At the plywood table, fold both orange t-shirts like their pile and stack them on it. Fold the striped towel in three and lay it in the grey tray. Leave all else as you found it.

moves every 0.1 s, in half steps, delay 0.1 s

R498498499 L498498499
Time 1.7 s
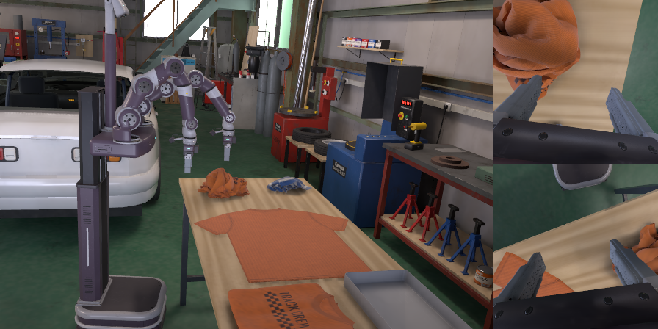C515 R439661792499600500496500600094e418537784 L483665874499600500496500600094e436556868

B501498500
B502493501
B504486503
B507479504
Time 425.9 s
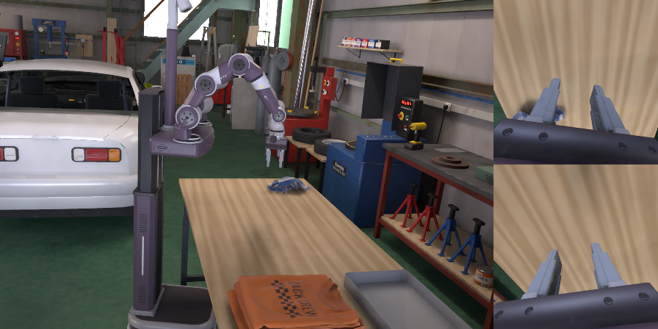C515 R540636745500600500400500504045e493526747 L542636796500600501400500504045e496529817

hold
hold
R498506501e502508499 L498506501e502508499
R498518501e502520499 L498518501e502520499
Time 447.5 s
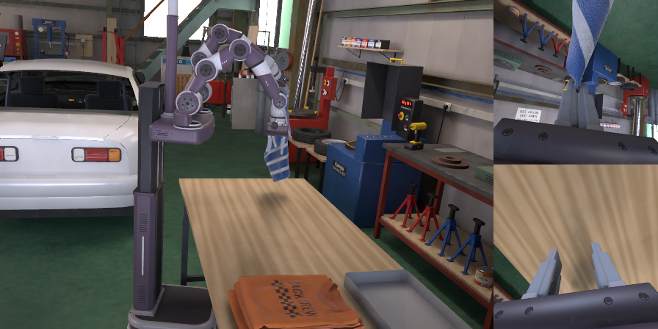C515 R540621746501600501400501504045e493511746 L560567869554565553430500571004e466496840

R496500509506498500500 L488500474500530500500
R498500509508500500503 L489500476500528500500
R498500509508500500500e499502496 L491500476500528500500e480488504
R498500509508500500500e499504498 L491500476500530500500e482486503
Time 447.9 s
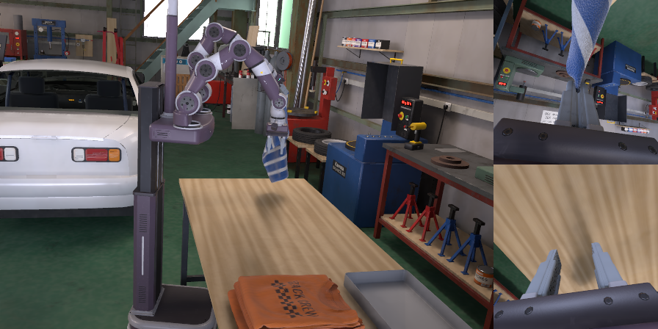C515 R539621748500600505400500503046e493512746 L558567864564564542445500583004e459495841

R498500509506500500500e503502497 L491502476500530500500
R498500509506500500500 L489500476500528500500
R499500511508498498500 L489500476500528500500
R496500509508498498500 L491500476499528498500
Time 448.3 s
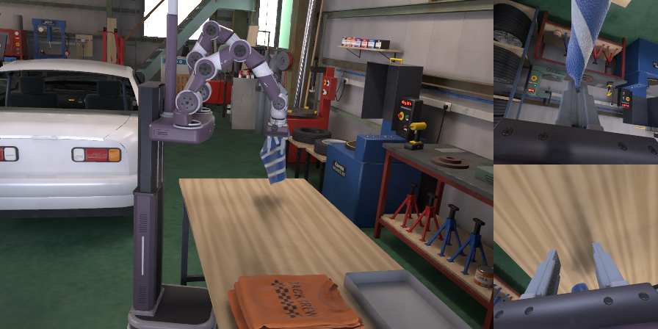C515 R540622750500599511400500503048e494512745 L556568858572564526466500594004e455493842

R496500509506500500500 L490500474500530500500
R498500509506500500500 L488500474500530500500
R498500509508498500500 L491500476500528500500
R498500509508498500503 L491500478500528500500
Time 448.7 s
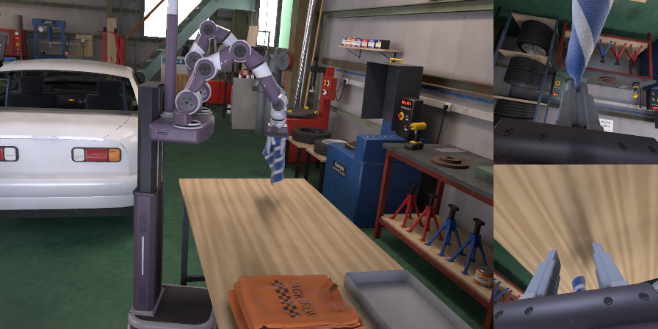C515 R540622752500599517400500502048e494513745 L554568853576564510488500599004e451493842

R496500509506500500500 L489500476500528500500
R496500509506500500500 L489500476499530498500
R496500509508498500500 L489500476500530500500
R498500509508500500500 L489498476500528500500
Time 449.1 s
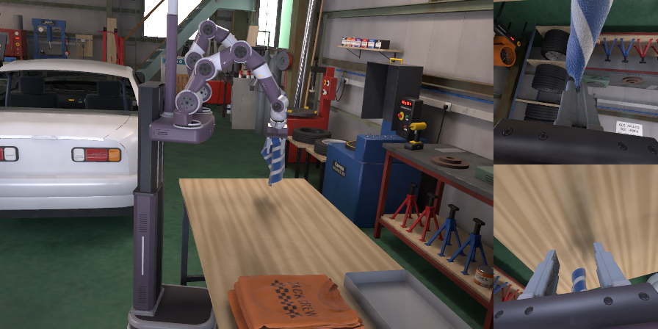C515 R540623754500598522400500501051e495513744 L553569848576564493509500600004e450493842

R498500509506500500500 L491500476500528500500
R498500509506498500500 L491500476500530500500
R496500509508500498500 L491500476500530500500
R496500509508500498500 L490500474499528498500
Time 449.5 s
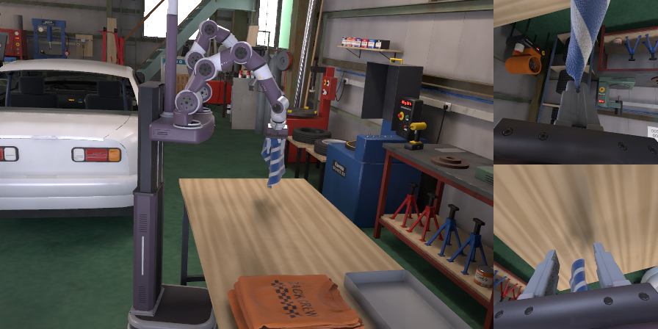C515 R540623756500596527400500501051e495514744 L551569842573565477530499595004e452493843

R496500509506498500500 L489498476499528498500
R496500509506498500503 L489498476500530500500
R498500509508500500500 L491500476500530500500
R498500509508500500500 L491502476498528501500
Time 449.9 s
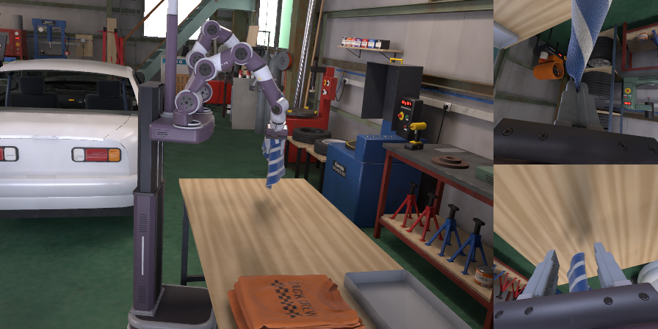C515 R540623759500595532400500500054e496515743 L549569837566564462550499586004e455493844

R498500509506498500500 L491500476498528501500
R498500509506498500500 L488498474500528500500
R496500509506500500500 L488500474500530500500
R496500509508500500500 L488500474499530498500
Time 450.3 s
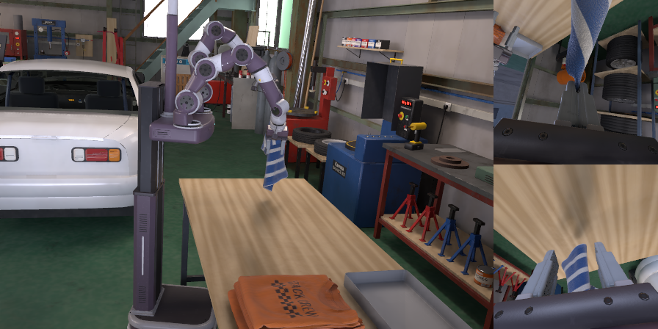C515 R540624761500593537400500499054e497516742 L547570832556564448567500574004e459493845

R498500509508498500500 L490500474499528498500
R498500509506498500500 L490500472500528500500
R496500509506500500500 L489500468500530500500
R496500509508500500503 L489500468500530500500
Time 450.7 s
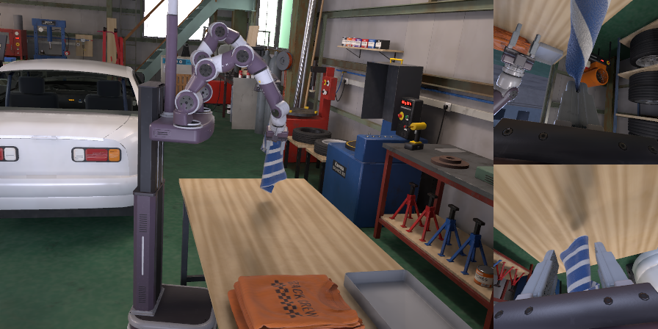C515 R540624763499591542400500498054e497517742 L546570826544564437582500557004e464494847

R498500509 L490500472500528500500
R498500509506500500500 L488500474500528500500
R498500509508498500500 L489500478500528500500
R498500509508498500500 L491498482500528500500
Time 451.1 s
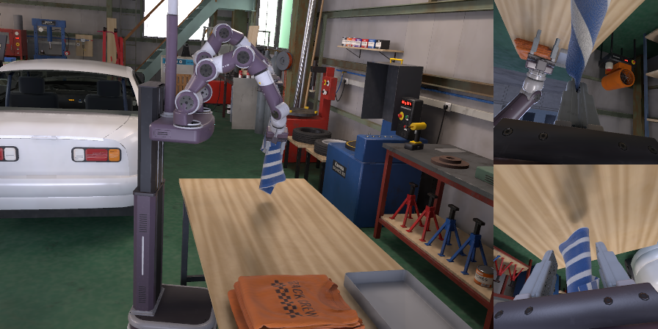C515 R540624765499589546400500498057e498518742 L544571820531565430591500541004e470496847

R496500509506500500500 L492498486498530501500
R496500509506500500500 L491498492498530499500
R496500509508498500500 L493498496499528498500
R498498509508498500500 L493498498500528500500
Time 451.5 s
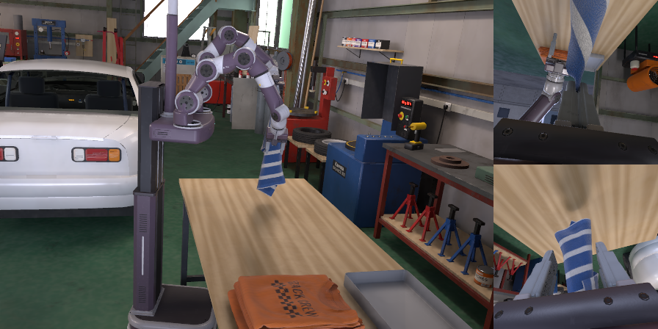C515 R540625767499586551400500497057e499520741 L542571816513564424599500517004e476498848

R498500509506500500500 L495498497500528500500
R496500509506500500503 L495500497500528500500
R496500509508500500500 L496500499500530500500
R498500509508498500500 L498498501500530500500
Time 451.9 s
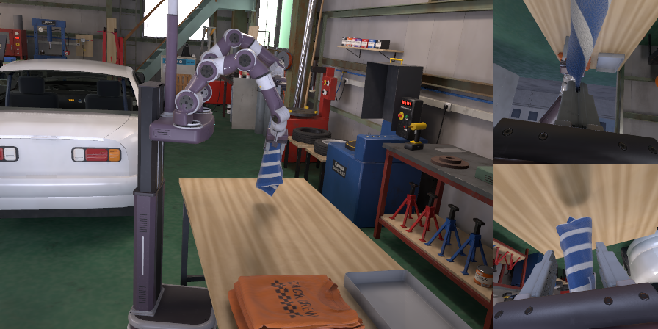C515 R540625769498583556400500497060e500521741 L542571816497564424600500496004e483501849

R498500509506498500500 L500498500500528500500
R496500509506500500500 L500498500500526500500
R496500507506500500500 L501498502499522498500
R497498505 L499498502500516500500
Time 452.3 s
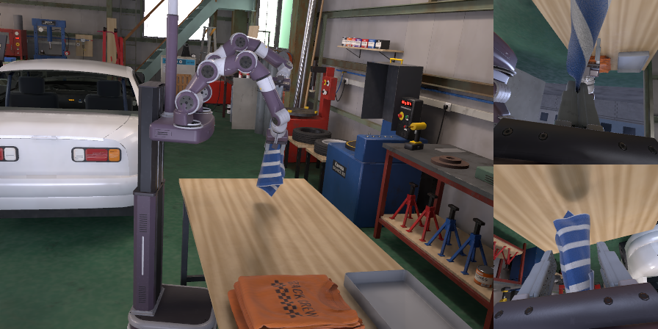C515 R540626771497580560400500496060e501523740 L542571816482565426597500477004e491505849

L498498501500508500500
R498498501
hold
hold
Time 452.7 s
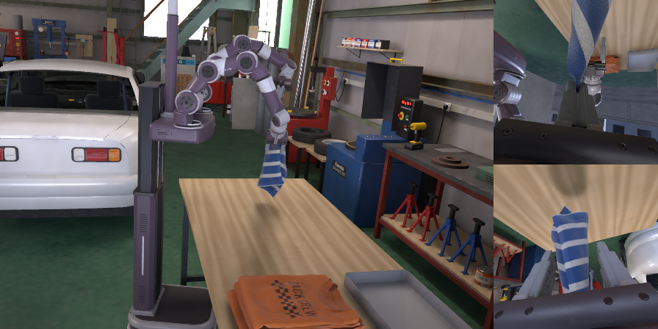C515 R540626772497579561400500496060e501523740 L543571817475564428594500467004e494507849

hold
L498498499500502500500
hold
L496498501
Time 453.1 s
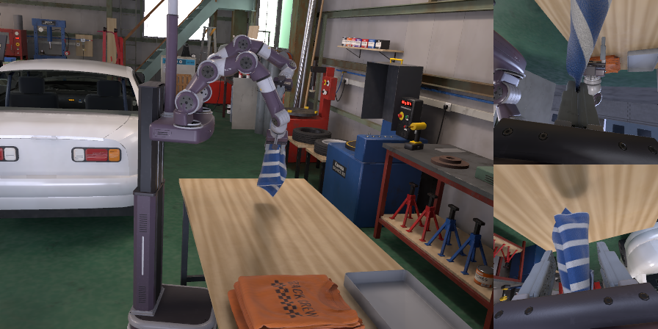C515 R540626772497579561400500496060e501523740 L543571817475564428594500467004e494507849

hold
hold
hold
hold
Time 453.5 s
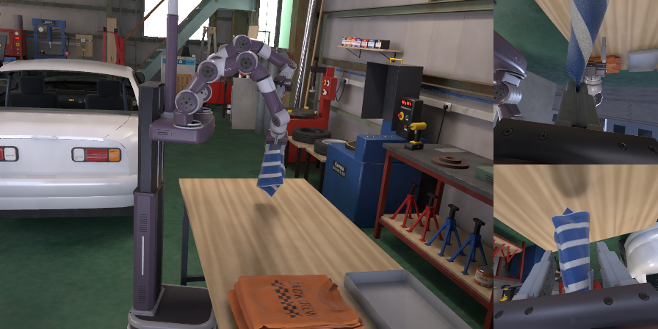C515 R540626772497579561400500496060e501523740 L543571817474564428594500467004e494507849

hold
hold
hold
hold
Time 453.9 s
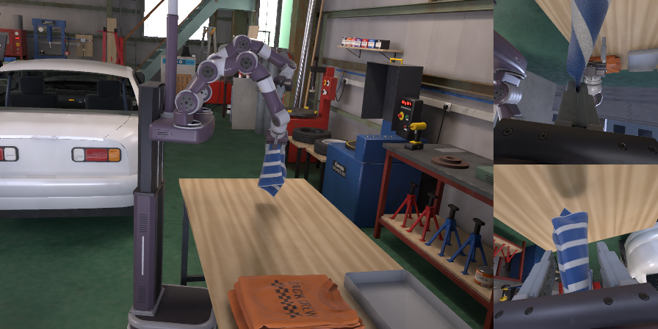C515 R540626772497579561400500496060e501523740 L543571817474564428594500467004e494507849

hold
hold
hold
hold
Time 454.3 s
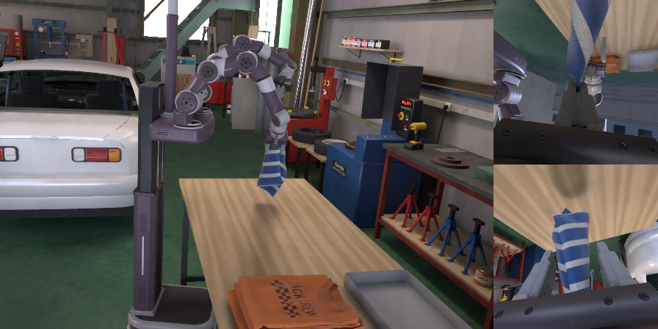C515 R540626772497579561400500496060e501523740 L543571817474564428594500467004e494507849

hold
hold
hold
hold
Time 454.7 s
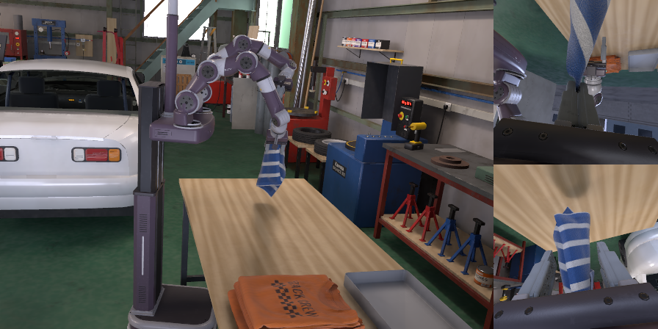C515 R540626772497579561400500496060e501523740 L543571817474564428594500467004e494507849

hold
hold
hold
hold
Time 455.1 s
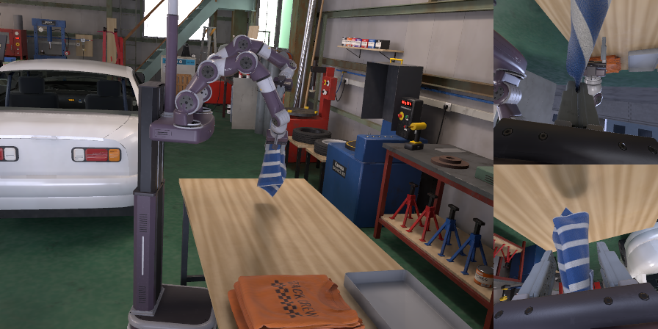C515 R540626772497579561400500496060e501523740 L543571817474564428594500467004e494507849

hold
hold
hold
hold
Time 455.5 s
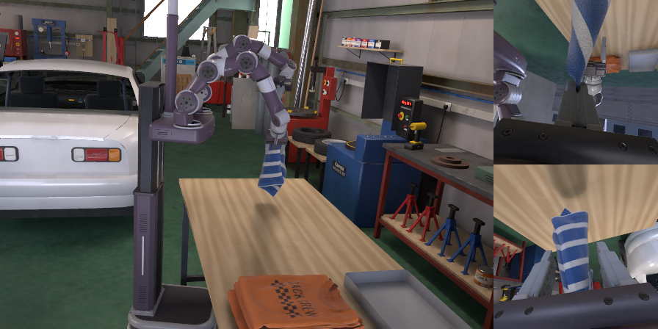C515 R540626772497579561400500496060e501523740 L543571817474564428594500467004e494507849

hold
hold
hold
hold
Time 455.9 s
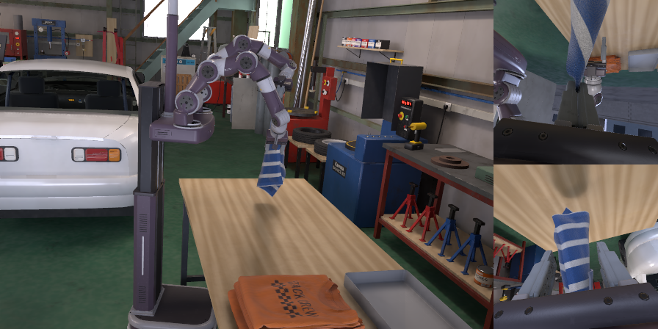C515 R540626772497579561400500496060e501523740 L543571817474564428594500467004e494507849

hold
hold
hold
hold
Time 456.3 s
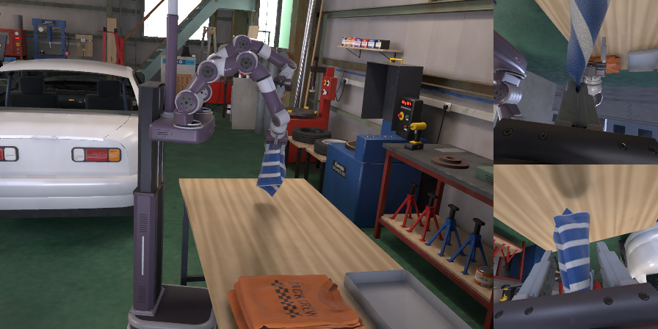C515 R540626772497579561400500496060e501523740 L543571817474564428594500467004e494507849

hold
hold
hold
hold
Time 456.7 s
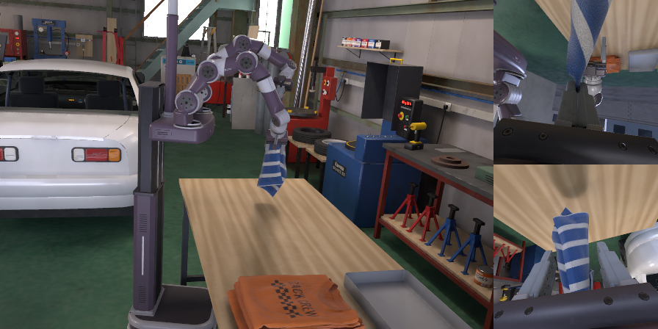C515 R540626772497579561400500496060e501523740 L543571817474564428594500467004e494507849

hold
hold
hold
hold
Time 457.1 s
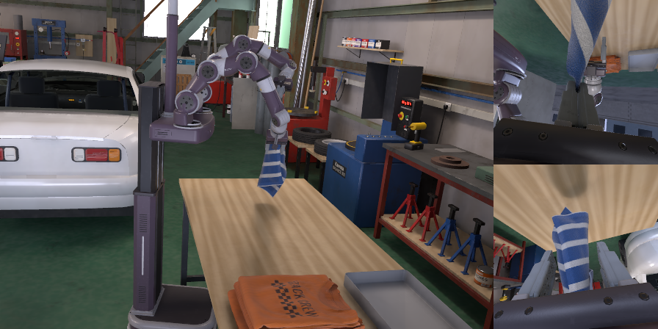C515 R540626772497579561400500496060e501523740 L543571817474564428594500467004e494507849

hold
hold
hold
hold
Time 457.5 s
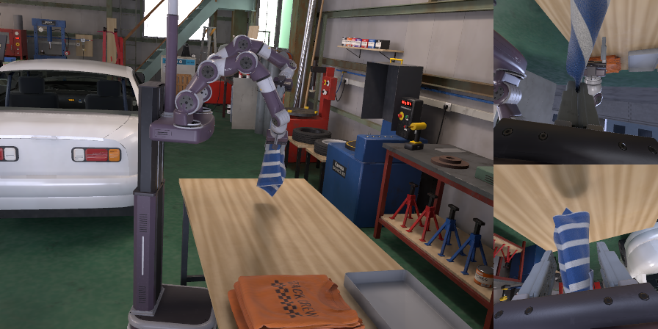C515 R540626772497579561400500496060e501523740 L543571817474564428594500467004e494507849

hold
R495496512502498499497
R495494524502496499494
R494492535502494499500
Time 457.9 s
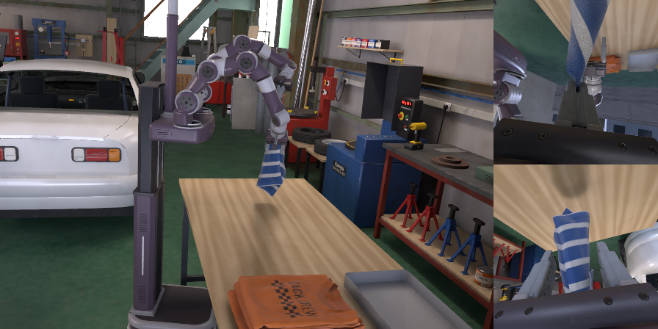C515 R540626772497579561400500496060e501523741 L543571817474564428594500467004e494507849

R494492543502494499496
R492492546504492501500
R492490546504492501496
R494490545504492499500 L498498499
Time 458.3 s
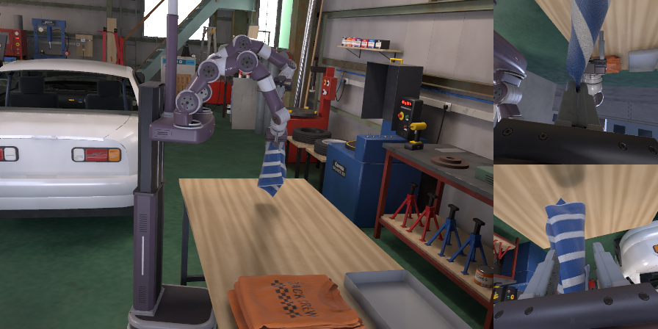C515 R539624782494578563400500490050e502523746 L542571817474564428594500467004e494507849

R494490543504494499496
R492490544504494501500
R492490544502492501500
R494492535502494499500
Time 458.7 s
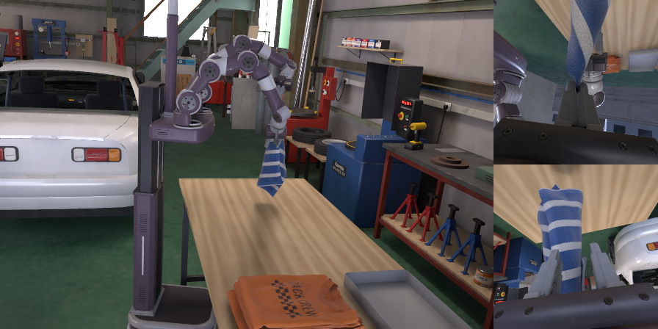C515 R538623790491576564401500486042e502523751 L543571817474564428594500467004e494507849

R495494524502496499500
R497496511
hold
hold
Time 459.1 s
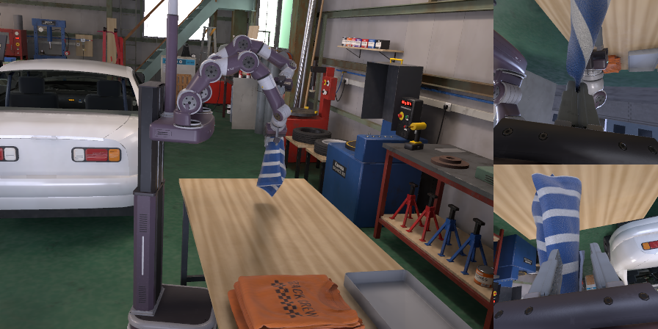C515 R538621798488576564402500481042e502523754 L543571817474564428594500467004e494507849

hold
hold
hold
R497498497
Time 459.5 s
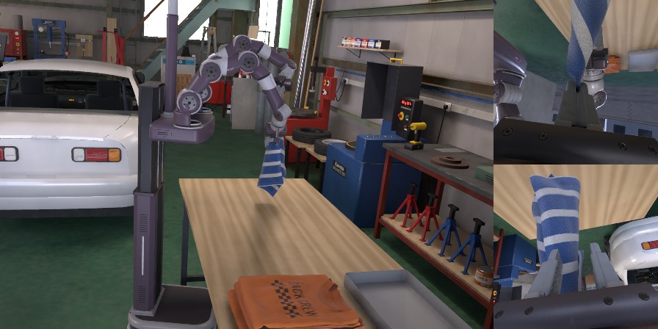C515 R538621797488575565402500481042e502523754 L543571817474564428594500467004e494507849

hold
hold
hold
hold
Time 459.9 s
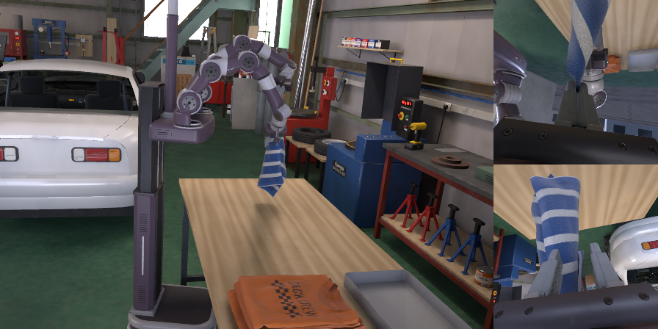C515 R538621797488575565402500481042e502523754 L543571817474564428594500467004e494507849

hold
hold
hold
hold
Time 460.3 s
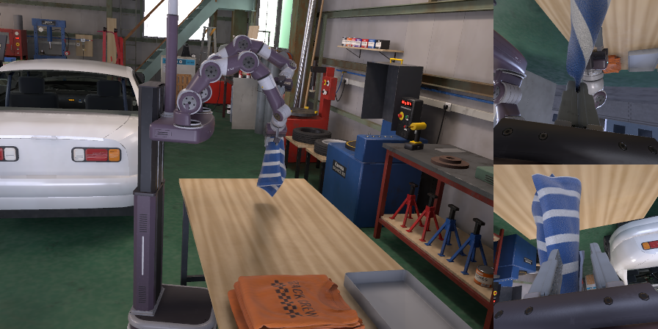C515 R538621797488575565402500481042e502523754 L543571817474564428594500467004e494507849

hold
R496500507500500500497
R494500514500500500494
R492502521
R491502526
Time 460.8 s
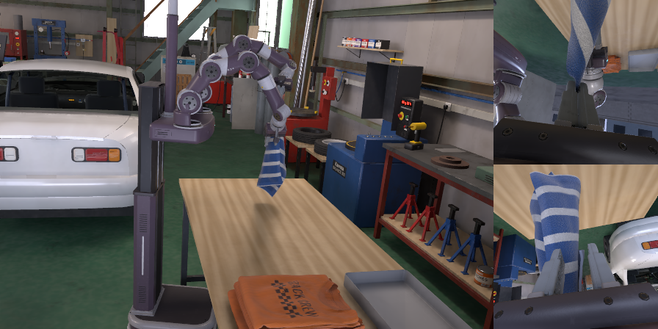C515 R537622799488575564402500481036e502524755 L543571817474564428594500467004e494507849

R491502526
R491502526502500499495
R491502528
R491502526
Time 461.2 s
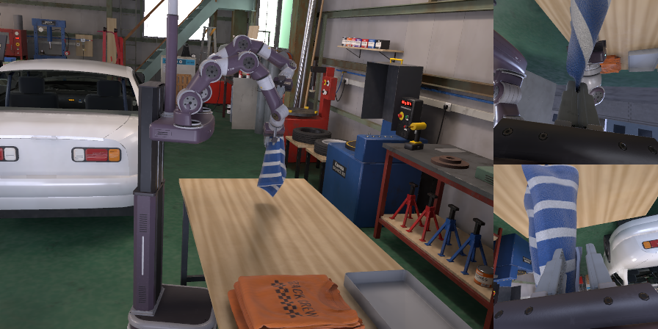C515 R536623805488575565402500481031e501524759 L543571817474564428594500467004e494507849

R491500519
R493500512500502500500
R496500507
hold
